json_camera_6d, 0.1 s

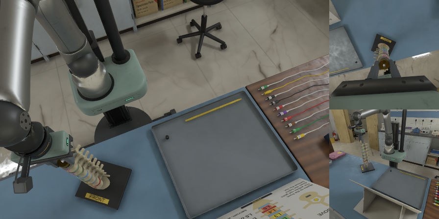R -255 130 595, 7 47 88, -98 20 -3, 29. Base. Camera 904, -7 -48 -87
{"arm": {"position": [-0.255, 0.130, 0.595], "rotation": [0.187, 0.859, -0.478, -0.980, 0.195, -0.032], "gripper": 0.029}, "base": [0.000, 0.000, 0.000]}

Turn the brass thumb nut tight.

{"arm": {"position": [-0.254, 0.130, 0.595], "rotation": [-0.312, 0.847, -0.430, -0.948, -0.244, 0.206], "gripper": 0.000}, "base": [0.000, 0.000, 0.000]}
